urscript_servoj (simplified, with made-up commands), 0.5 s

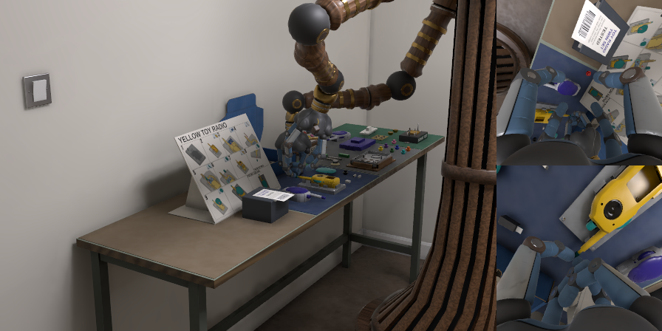R joints -28 20 -22 72 8 -90 -43, 522 171 33, 0 0 -100, -2 100 0, 2, tips 0 -25 163, -26 0 110, 0 -4 164, 16 0 141. L joints 79 79 -147 136 14 -69 -20, 391 353 168, 33 12 -94, 22 96 20, 80, tips 0 50 179, 50 0 179, 0 -50 179, -50 0 179. Torso joints 565. Base. Camera -689 2228 783, 54 -79 -28, -83 -56 -1
right: servoj([-0.4814, 0.3534, -0.3882, 1.2523, 0.1314, -1.5770, -0.7447])
right: rq_move(253)
right: set_thumb([0.000, -0.025, 0.163])
right: set_index([-0.026, 0.000, 0.110])
right: set_middle([0.000, -0.004, 0.164])
right: set_ring([0.016, 0.000, 0.141])
left: servoj([1.3809, 1.3718, -2.5582, 2.3797, 0.2516, -1.2027, -0.3452])
left: rq_move(151)
left: set_thumb([0.000, 0.050, 0.179])
left: set_index([0.050, 0.000, 0.179])
left: set_middle([0.000, -0.050, 0.179])
left: set_ring([-0.050, 0.000, 0.179])
set_torso([0.565])
set_base([0.000, 0.000, 0.0000])

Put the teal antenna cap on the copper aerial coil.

right: servoj([-0.4796, 0.3024, -0.4106, 1.3253, 0.0521, -1.5420, -0.7175])
right: rq_move(255)
right: set_index([-0.025, 0.000, 0.113])
right: set_middle([0.000, -0.007, 0.161])
right: set_ring([0.020, 0.000, 0.134])
left: set_thumb([0.000, 0.049, 0.179])
left: set_index([0.049, 0.001, 0.179])
left: set_middle([0.000, -0.049, 0.179])
set_base([0.000, 0.000, -0.0001])
